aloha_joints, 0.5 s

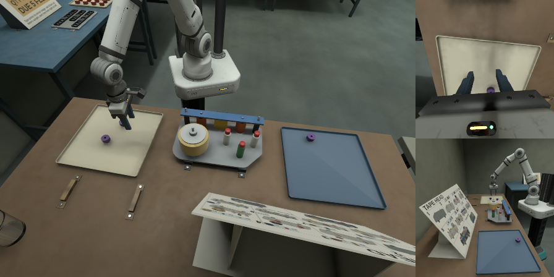R joints 47 23 114 1 44 -124, 383 -338 120, 0 2 -100, 97 -24 0, 49. Torso joints 585. Base. Camera 980 -186 721, -59 16 -79, 24 97 2
[0.815, 0.393, 1.987, 0.020, 0.775, -2.157, 0.45, 0.585, 0.000, 0.000, 0.000]

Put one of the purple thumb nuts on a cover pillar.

[0.964, 0.590, 1.759, 0.000, 0.791, -2.335, 0.45, 0.585, 0.000, 0.000, 0.000]
